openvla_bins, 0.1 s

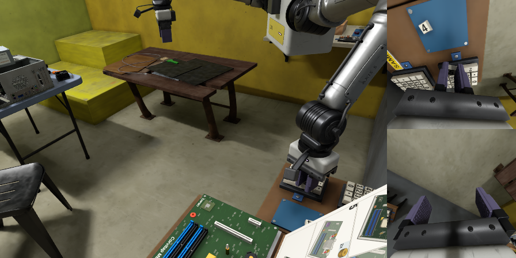R -115 -382 1068, 7 84 53, -20 -51 84, 94. L 279 130 637, 8 84 54, -55 -42 73, 16. Base. Camera 1338, -8 -84 -54

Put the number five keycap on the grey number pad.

128 128 128 128 128 128 255 129 127 130 126 103 114 37 128 128 128
